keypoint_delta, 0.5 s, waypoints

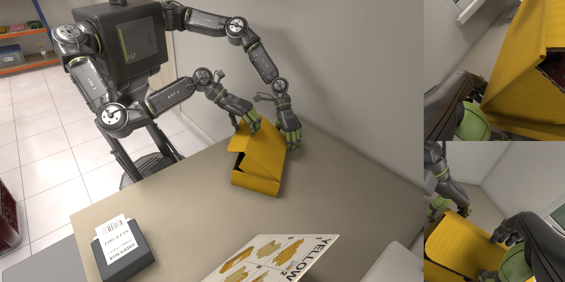R 123 493 616, 29 95 -14, 87 -33 -38, 49, tips 15 12 124, 20 70 123, 4 82 126, -13 83 121, -28 84 109. L 284 609 655, 3 99 -17, -25 17 95, 68, tips 15 -6 124, 16 -90 125, 4 -88 125, -13 -88 122, -27 -90 109. Base. Camera 1460, 0 67 74, 100 0 0

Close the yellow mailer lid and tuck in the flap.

R505509499478507510518494493t500499500i506543496m500500500r500499500l500501500 L492501497504498486492503513i508509501m500500500r500500500l500500500 B500500500
